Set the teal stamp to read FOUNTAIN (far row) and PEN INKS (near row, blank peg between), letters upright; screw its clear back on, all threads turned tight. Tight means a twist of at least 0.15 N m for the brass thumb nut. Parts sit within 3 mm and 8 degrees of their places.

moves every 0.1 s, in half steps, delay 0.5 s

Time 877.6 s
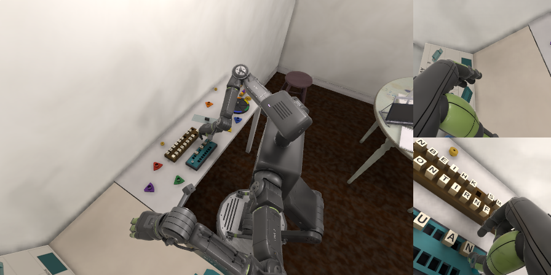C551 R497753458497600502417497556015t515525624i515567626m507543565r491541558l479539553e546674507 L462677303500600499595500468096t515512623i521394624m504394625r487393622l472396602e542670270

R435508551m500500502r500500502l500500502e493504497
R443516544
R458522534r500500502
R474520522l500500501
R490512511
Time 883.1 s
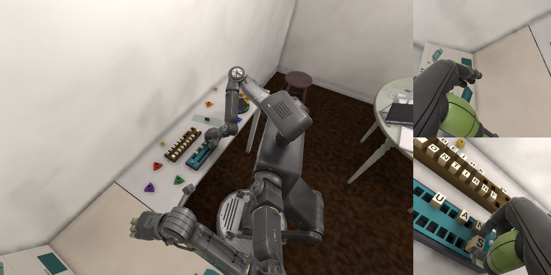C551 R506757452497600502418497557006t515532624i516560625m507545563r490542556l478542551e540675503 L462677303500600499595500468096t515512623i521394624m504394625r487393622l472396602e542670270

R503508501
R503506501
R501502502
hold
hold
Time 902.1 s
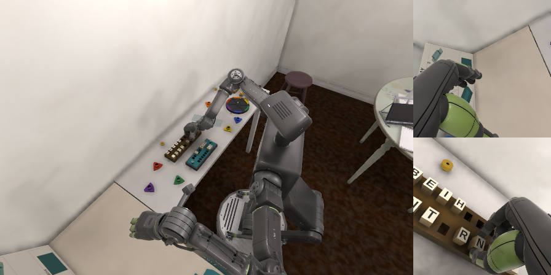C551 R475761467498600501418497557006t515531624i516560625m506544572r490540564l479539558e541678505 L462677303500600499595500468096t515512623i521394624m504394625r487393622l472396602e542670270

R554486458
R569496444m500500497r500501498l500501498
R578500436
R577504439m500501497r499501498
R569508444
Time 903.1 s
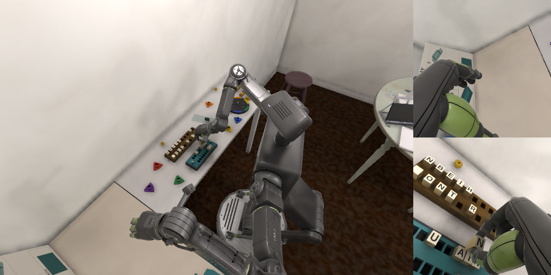C551 R494750451497600502418497557005t515532624i516560625m507544564r490541557l478541551e540670501 L462677303500600499595500468096t515512623i521394624m504394625r487393622l472396602e542670270

hold
hold
R501502502
R503508501
R503512501e493500493
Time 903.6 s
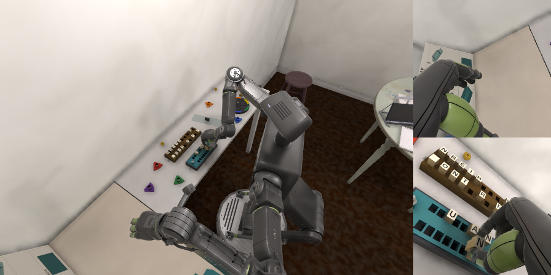C551 R501752445497600502418497557006t515532624i516560625m507545563r490542556l478541551e536670497 L462677303500600499595500468096t515512623i521394624m504394625r487393622l472396602e542670270

R501510502e494500494
R501508502t503516495r500501500l500501500
R501510502
R501510502
R501510502
R503510501
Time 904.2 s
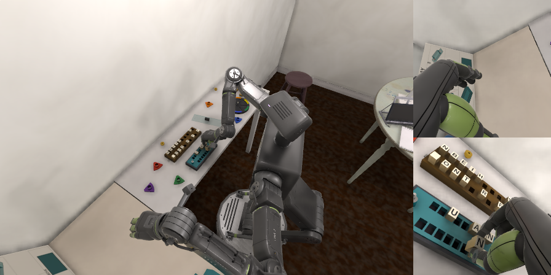C551 R501753445498600502418497557006t515532624i516560625m507545563r490542556l478541551e535671496 L462677303500600499595500468096t515512623i521394624m504394625r487393622l472396602e542670270

R503510501
R501510502
R501510502
R501510502
R501510502
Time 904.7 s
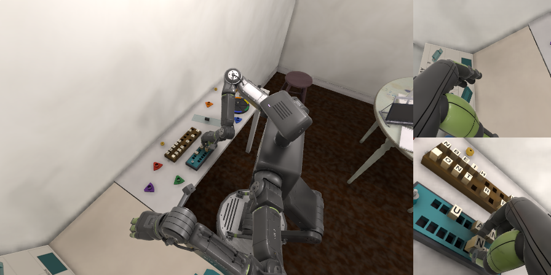C551 R501756445497600502418497557006t516532624i516560625m507545563r490543556l478542551e534672496 L462677303500600499595500468096t515512623i521394624m504394625r487393622l472396602e542670270

R503510501
R503508501
R501504502
hold
hold
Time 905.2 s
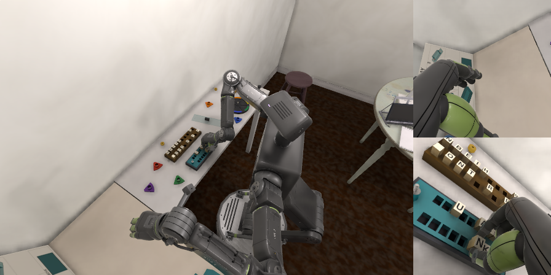C551 R501759445498600502418497557006t516532624i516560625m507545563r490543556l478542551e533675495 L462677303500600499595500468096t515512623i521394624m504394625r487393622l472396602e542670270

R503500501t502513496i501488496
Rt500504499i500496499
R501490502t500499500i500501500
R501476502t500497500i500503500
R501460502t500495500i500505500
R497452502t500495500i500506500m500499505r500499502l501498502
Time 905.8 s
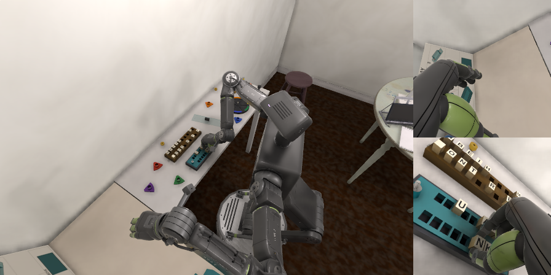C551 R501761445498600502418497557006t516532624i516560625m507545563r490543556l478542551e532676495 L462677303500600499595500468096t515512623i521394624m504394625r487393622l472396602e542670270

R477462505t500497500m500499506r500498506l500499503
R458480508i499502500m500500506r500498506l501498506
R434494512m500500506r500500502l500500504
R416498514m500500502r500500502l500500502
R407500515m500500502r500499503l500500502
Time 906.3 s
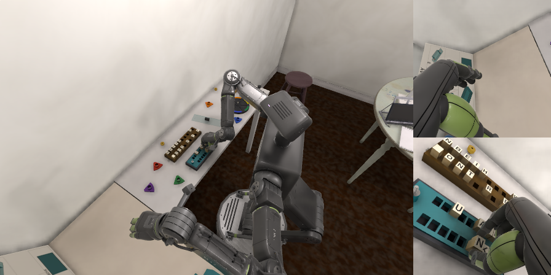C551 R501758445498600502418497557010t516529624i516563626m507545562r490543556l478542551e534673496 L462677303500600499595500468096t515512623i521394624m504394625r487393622l472396602e542670270

R405500516m499500502e482510483
R412506514t499500500r500500502e478512476
R422516512m500500502r500500502l501500501
R444522510m500500502
R467520507r500500501
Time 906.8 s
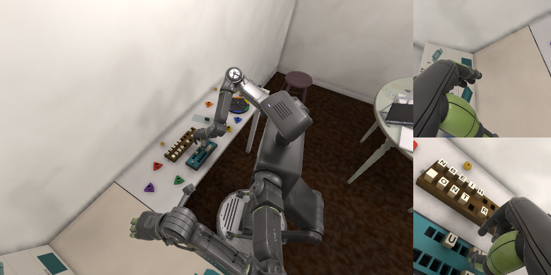C551 R487752447498600502418497557016t516526624i515568626m507544571r490541562l478540557e535671496 L462677303500600499595500468096t515512623i521394624m504394625r487393622l472396602e542670270

R486512504l500499501
hold
hold
R503510501
R501520502
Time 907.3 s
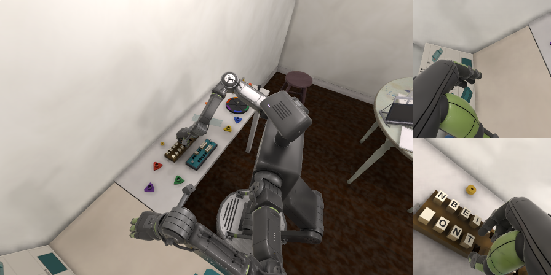C551 R466754450498600502418497557016t515526624i515568626m506544573r490540566l479540559e529676491 L462677303500600499595500468096t515512623i521394624m504394625r487393622l472396602e542670270

R501524502
R501520502t500505500i500494500
R503512501
R503504501i500494500
R503500501t500504500i501494500
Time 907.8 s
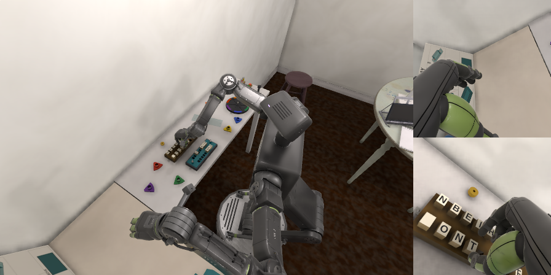C551 R463757451497600502418497557016t515526624i515568626m506544574r490540566l479539560e528678490 L462677303500600499595500468096t515512623i521394624m504394625r487393622l472396602e542670270

Rt500504500i501494500
R502496503t501502500i501496499
R502490503t501508497i501491496m500500498r500501498l500501498
R503482501t502515495i502485494m500500497r500500497l501500497
R503476501t501517494i502485494m500500497r500500497l501500497
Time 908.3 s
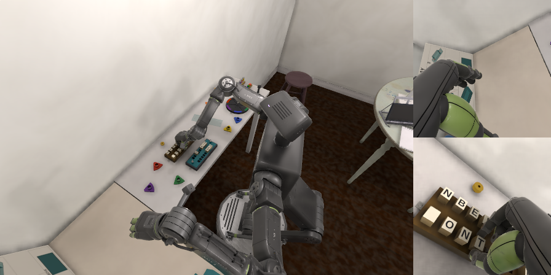C551 R463762451497600502418497557009t515530624i515563626m506544574r490540566l479539560e527680490 L462677303500600499595500468096t515512623i521394624m504394625r487393622l472396602e542670270

R503472501m500500497r500500497l501501497
R503466501i503485495m500500497r500500497l501500497
R507458500t502516495m500500497r500500497l500500498
R516454499m500500497r500500497l500500498
R537468498
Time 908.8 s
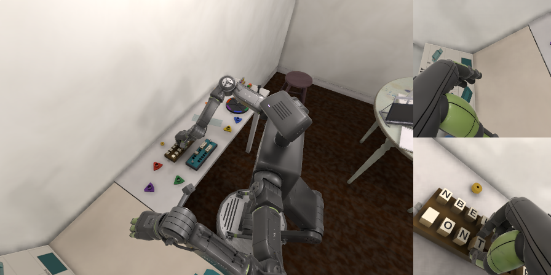C551 R463761451497600502418497557006t515531624i516560625m506544573r490540565l479539558e528679490 L461677303500600499595500468096t515512623i521394624m504394625r487393622l472396602e542670270

R556484495m500500497r500501497l500501498
R571496492
R580500491m500500497l500501498e518482512
R580504491
R571506492t503515495m500501498r500501499l500501499
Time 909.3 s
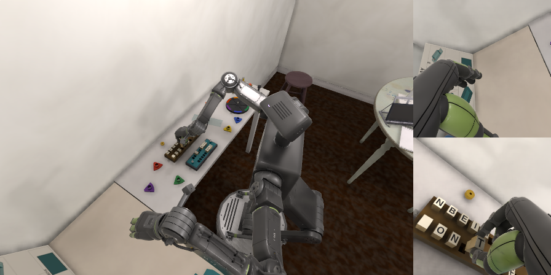C551 R465751450497600502418497557006t515532624i517560625m506544568r490540560l479539554e530674491 L461677303500600499595500468096t515512623i521394624m504394625r487393622l472396602e542670270

R552506495
R532506498
R516504499m500500499r499502499
hold
hold
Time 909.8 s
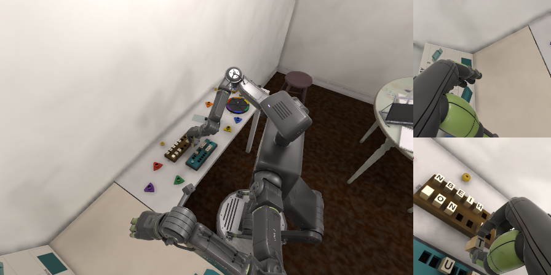C551 R483750448497600502418497557006t515532624i517560625m506544564r490541557l478541551e535670495 L462677303500600499595500468096t515512623i521394624m504394625r487393622l472396602e542670270

hold
R501500502500502500500
R503504501502504499500
R503508501502504499500
R501510502
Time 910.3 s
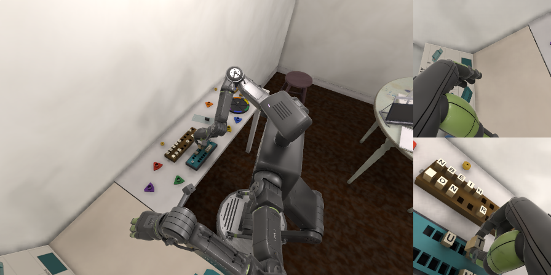C551 R491751447497600502418497557006t516532624i517560626m506545563r490543556l478542551e536670496 L462677303500600499595500468096t515512623i521394624m504394625r487393622l472396602e542670270

R501510502
R503510501
R503510501
R501510502501500502500
R501510502
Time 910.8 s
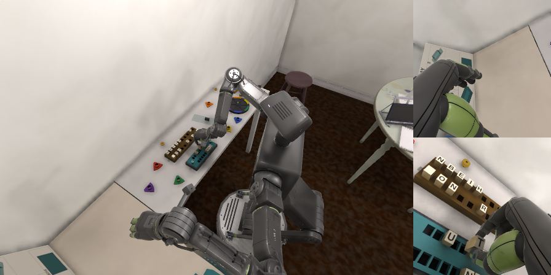C551 R491753447498600503419497559006t516532624i517560626m506545563r490543556l478542551e535671495 L462677303500600499595500468096t515512623i521394624m504394625r487393622l472396602e542670270

R501510502
R501510502
R501510502
R503508501
R503508501
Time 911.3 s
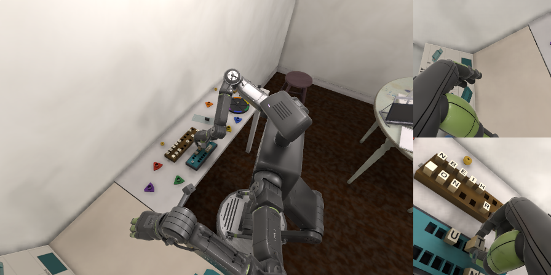C551 R491756447498600503419496559006t516532624i517560626m506545563r490543556l478542551e533673495 L462677303500600499595500468096t515512623i521394624m504394625r487393622l472396602e542670270

R503510501
R501510502
R501508502
hold
Rt503515495
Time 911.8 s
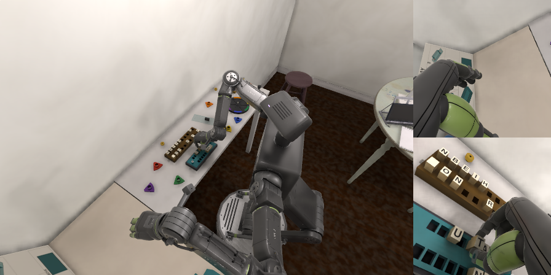C551 R491759447497600503419496559006t516532624i517560626m506545563r490543556l478542551e532675494 L462677303500600499595500468096t515512623i521394624m504394625r487393622l472396602e542670270

hold
hold
R503500501t501508498i500492497
Rt499500500i500499500
R503488501t499498500i500502500
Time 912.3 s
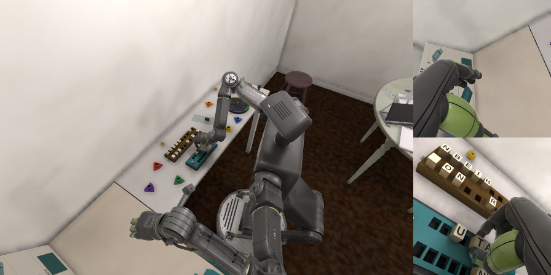C551 R491761447498600503419496559006t516532624i517560626m506545563r490543556l478542551e532676494 L462677303500600499595500468096t515512623i521394624m504394625r487393622l472396602e542670270

R501474502t500496500i501504500
R499458503t500496500i500504500
R495452503
R481464507t500499500i499503500m500499505r500498504l500499504
R460482512m500498507r500499503l500499503
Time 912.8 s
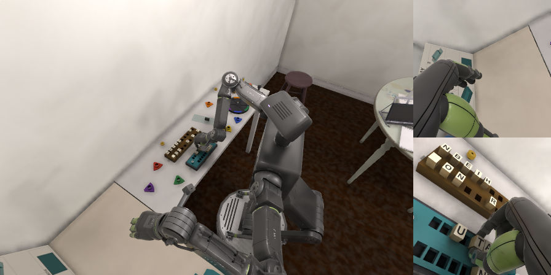C551 R491761447498600503419496559008t516531624i516562626m506545563r490543556l478542551e532677494 L462677303500600499595500468096t515512623i521394624m504394625r487393622l472396602e542670270

R436494520499498498500t500499500m500499508r500498507l501498506
R420498523i499501500m500500505r500500504l500499503
R412498526498498501500m500500505r500500504l500500503e487506487
R409500525m500500502r500500502l500500502
R416508525499498503500m500500502r500500502
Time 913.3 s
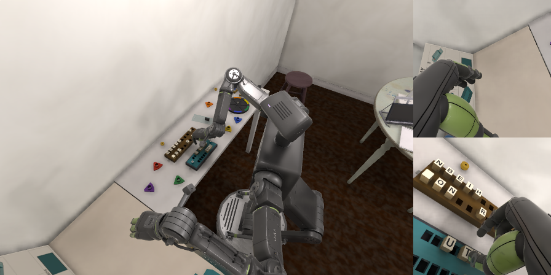C551 R489752448497600503419496559014t516527624i516566626m506545564r490542557l478541552e534671495 L462677303500600499595500468096t515512623i521394624m504394625r487393622l472396602e542670270

R426516522
R446520516r500500501l501500501
R468520509r500499501
R487512506
Rr500499501
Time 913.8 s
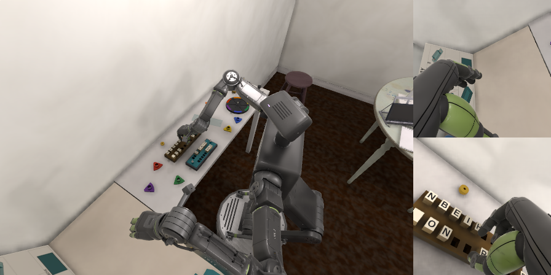C551 R465752454498600502418497558015t516526624i515568626m506543573r490541564l478540558e532673493 L462677303500600499595500468096t515512623i521394624m504394625r487393622l472396602e542670270

hold
hold
R503510501
R503520501
R503524501
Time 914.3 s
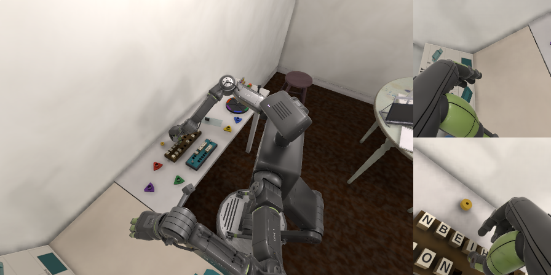C551 R454757457498600502418497557015t516526624i515568626m506543574r490540566l479539559e528679490 L461677303500600499595500468096t515512623i521394624m504394625r487393622l472396602e542670270

R503520501t499504501i500494500
R503512501
R501504502t499504500i500493499
R501500502t500506500i501493500
Rt500506500
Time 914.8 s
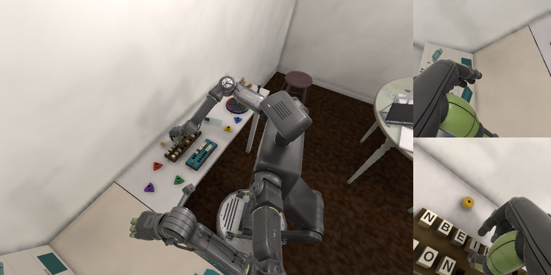C551 R454760457497600502418497557015t516526624i515568626m506543574r490540566l479540559e527680490 L462677303500600499595500468096t515512623i521394624m504394625r487393622l472396602e542670270

R503494501t501505499i501496499
R503490501t501510497i501490496m500500498r500501498l500500498
R504484502t502516494i502484493m500500497r500500497
R504478502t502516494m500500497r500500497l501500497
R501470502t502518494i503483494m500500497r500500497
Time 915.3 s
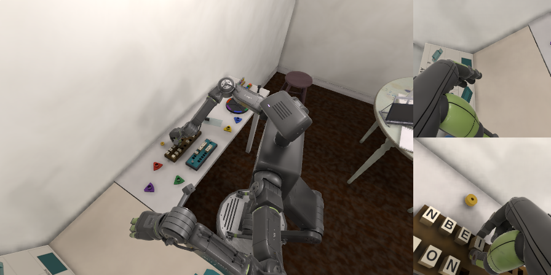C551 R454762457497600502418496557007t515530625i515561626m506543574r490540566l479539559e527682489 L462677303500600499595500468096t515512623i521394624m504394625r487393622l472396602e542670270

R503464501m500500497r500500497l501501498
R509458499499498498500m500500497r500500497l500500498
R517454496m500500497r500500497l500500498
R536466489500500500500
R553486483m500500497r500501497l500501498
